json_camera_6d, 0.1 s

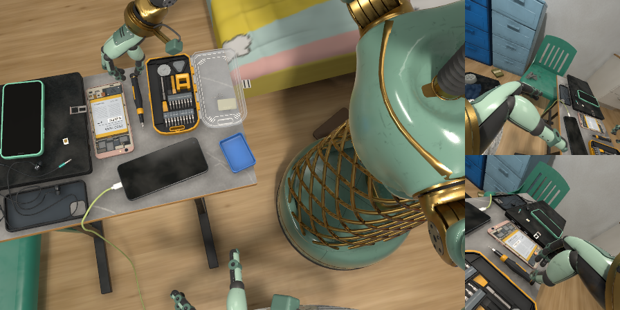R -197 -159 878, 3 42 91, -98 20 -6, 17, tips 13 24 105, 20 53 105, 5 54 105. L -36 165 620, -38 -64 67, 78 -61 -14, 81, tips 13 10 103, 18 -89 104, 3 -89 105. Camera 853, 0 -30 -95
{"right": {"position": [-0.197, -0.159, 0.878], "rotation": [0.204, 0.884, -0.421, -0.978, 0.198, -0.060], "gripper": 0.017, "thumb": [0.013, 0.024, 0.105], "index": [0.020, 0.053, 0.105], "middle": [0.005, 0.054, 0.105]}, "left": {"position": [-0.036, 0.165, 0.620], "rotation": [-0.499, -0.470, -0.728, 0.780, -0.610, -0.142], "gripper": 0.081, "thumb": [0.013, 0.010, 0.103], "index": [0.018, -0.089, 0.104], "middle": [0.003, -0.089, 0.105]}}

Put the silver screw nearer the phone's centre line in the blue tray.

{"right": {"position": [-0.197, -0.159, 0.878], "rotation": [0.205, 0.884, -0.420, -0.978, 0.198, -0.060], "gripper": 0.029, "thumb": [0.012, 0.010, 0.107], "index": [0.018, 0.071, 0.108], "middle": [0.004, 0.041, 0.093]}, "left": {"position": [-0.035, 0.165, 0.619], "rotation": [-0.499, -0.469, -0.729, 0.780, -0.610, -0.142], "gripper": 0.081, "thumb": [0.013, 0.010, 0.103], "index": [0.018, -0.089, 0.104], "middle": [0.003, -0.089, 0.105]}}
